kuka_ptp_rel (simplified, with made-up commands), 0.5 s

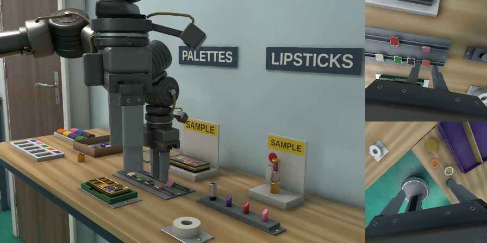R joints 140 38 -128 109 -75 34 153, 480 -323 1083, 0 0 -100, 0 -100 0, 110. L joints 103 7 -121 65 -69 24 -12, 635 145 888, 0 0 -100, 32 -95 0, 30. Torso joints 675. Camera 409 -807 1207, 28 94 -19, 96 -29 0

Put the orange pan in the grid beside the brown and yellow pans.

R: PTP_REL {A1 -0.07, A2 -0.09, A3 -0.01, A4 -0.13, A5 0.01, A6 0.02, A7 -0.05}
L: PTP_REL {A1 -1.75, A2 0.02, A3 -0.14, A4 -0.57, A5 0.86, A6 -1.16, A7 0.67}
L: GRIP(30.7)
